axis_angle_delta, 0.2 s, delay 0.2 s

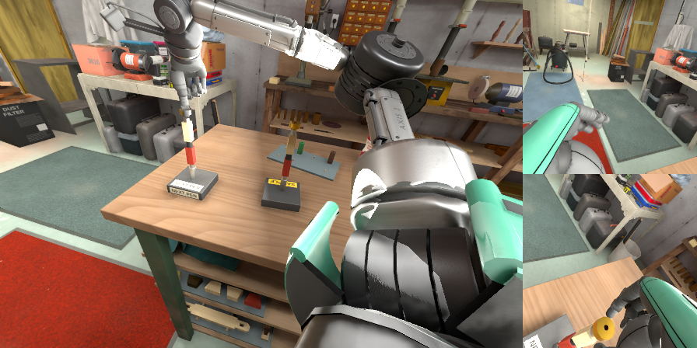R 558 -355 1163, 0 -1 -100, 81 -58 0, 20, tips 14 22 124, 15 72 126, 7 43 72, -10 41 63, -21 39 59. L 448 54 1235, 38 -65 -66, -91 -38 -15, 96, tips 15 12 123, 21 -106 124, 4 -106 125, -13 -107 122, -28 -104 102. Base. Head -52 30. Camera 109 -71 1320, 47 -68 -56, -78 -62 9

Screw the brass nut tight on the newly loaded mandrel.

right position: 0.0 -0.1 -0.1; rotation: 0.32 -0.13 0.94 21.0; gripper: 2.1; thumb: 0.0 0.0 0.0; index: 0.0 0.0 0.0; middle: 0.0 0.0 0.1; ring: 0.0 0.0 0.2; little: 0.0 0.0 0.0
left position: 0.0 0.0 0.0
base: 0.0 0.0 0.0
head: 0.1 0.0
